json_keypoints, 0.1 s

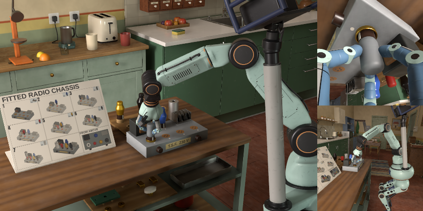R 448 346 105, 32 -19 -93, 95 8 31, 28, tips 0 -22 144, 18 12 145, -19 11 144. Base. Camera -838 1166 854, 77 -51 -39, -55 -83 0
{"arm": {"points": [410.6, 368.4, 216.7, 425.8, 343.9, 97.8, 471.1, 347.7, 112.4], "thumb": [0.0, -21.8, 143.9], "index": [18.0, 12.3, 144.5], "middle": [-19.3, 10.6, 144.1]}, "base": [0.0, 0.0, 0.000]}

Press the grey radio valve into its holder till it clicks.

{"arm": {"points": [410.5, 368.8, 219.1, 433.1, 344.6, 102.6, 464.1, 347.1, 112.6], "thumb": [0.0, -8.1, 138.1], "index": [0.0, 1.0, 134.6], "middle": [-2.3, 1.3, 135.2]}, "base": [-0.1, 0.0, 0.000]}
